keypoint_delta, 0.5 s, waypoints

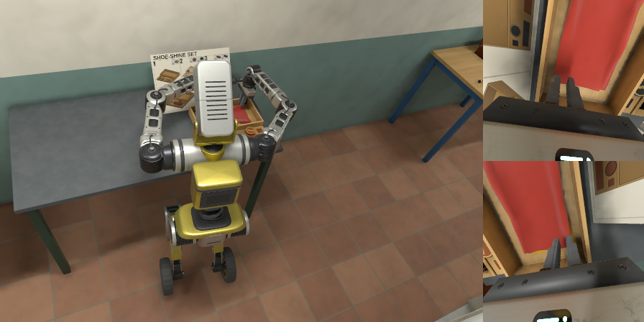R 217 1270 1435, -13 99 -6, -39 1 92, 13. L 21 1269 1350, 12 99 6, 40 0 -92, 13. Base. Camera 1337, 13 77 62, 99 -17 0

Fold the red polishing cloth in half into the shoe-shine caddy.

R525429458520500452480501551 L512430454528498440477500555 B500500500
